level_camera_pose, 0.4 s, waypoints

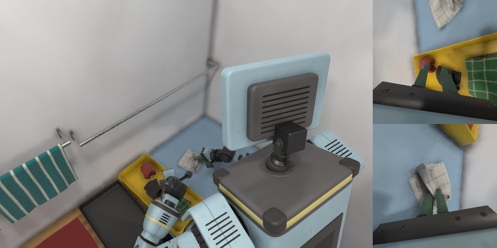R 83 1065 803, -70 65 29, -60 -76 25, 9. L -73 972 626, -23 68 69, 23 73 -64, 30. Base. Camera 1099, 2 70 72, 100 -2 0
R521766451430565529440424525009 L482743406477568569523573436030 B500500500

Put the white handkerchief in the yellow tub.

R518763452430565529440424525030 L482743407
